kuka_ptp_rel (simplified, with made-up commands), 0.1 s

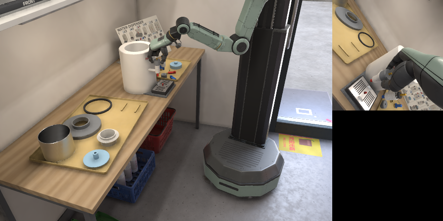R joints 48 10 110 -22 -79 8, 391 -464 1014, -17 -21 -96, 43 -89 12, 21, tips 17 28 149, 21 83 150, 8 54 84, -13 50 75. Torso joints 772. Base. Camera 1676 371 1683, -71 -44 -55, -50 86 -4

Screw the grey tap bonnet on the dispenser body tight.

GRIP(24.6)
SET_thumb({thumb_x -6.7, thumb_y 0.8, thumb_z 0.0})
SET_index({index_x 6.8, index_y -1.0, index_z -0.6})
